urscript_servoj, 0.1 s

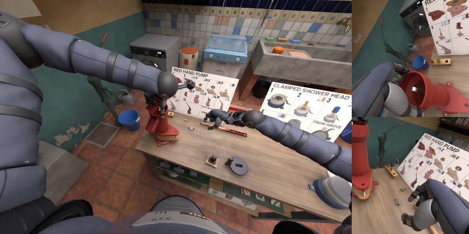R joints 51 58 -68 112 62 -37 36, 515 -133 142, -3 40 -92, 91 40 14, 17, tips 15 24 124, 15 70 125, 6 43 75, -10 40 66, -21 39 59. L joints 116 23 -117 115 74 -88 117, 502 118 254, -5 11 -99, -87 -49 -1, 85, tips 16 2 125, 24 -98 125, 7 -98 125, -10 -43 56, -22 -42 51. Torso joints 790. Base. Head 5 50. Camera 129 7 647, 64 5 -77, 8 -100 0
servoj([0.8907, 1.0100, -1.1836, 1.9633, 1.0805, -0.6512, 0.6321]) # right
rq_move(210) # right
set_thumb([0.015, 0.024, 0.124]) # right
set_index([0.015, 0.070, 0.125]) # right
set_middle([0.006, 0.043, 0.075]) # right
set_ring([-0.010, 0.040, 0.066]) # right
set_little([-0.021, 0.039, 0.059]) # right
servoj([2.0252, 0.4033, -2.0484, 2.0014, 1.2920, -1.5428, 2.0414]) # left
rq_move(28) # left
set_thumb([0.016, 0.002, 0.125]) # left
set_index([0.024, -0.098, 0.125]) # left
set_middle([0.007, -0.098, 0.125]) # left
set_ring([-0.010, -0.043, 0.056]) # left
set_little([-0.022, -0.042, 0.051]) # left
set_torso([0.790])
set_base([0.000, 0.000, 0.0000])
set_head([0.0797, 0.8709])

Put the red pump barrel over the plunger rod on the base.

servoj([0.8881, 1.0141, -1.1828, 1.9693, 1.0763, -0.6495, 0.6357]) # right
set_ring([-0.010, 0.040, 0.065]) # right
servoj([2.0320, 0.4033, -2.0403, 2.0051, 1.3015, -1.5501, 2.0403]) # left
rq_move(67) # left
set_thumb([0.016, -0.039, 0.123]) # left
set_index([0.022, -0.077, 0.127]) # left
set_middle([0.006, -0.077, 0.123]) # left
set_base([0.000, 0.000, 0.0001])
set_head([0.0818, 0.8709])
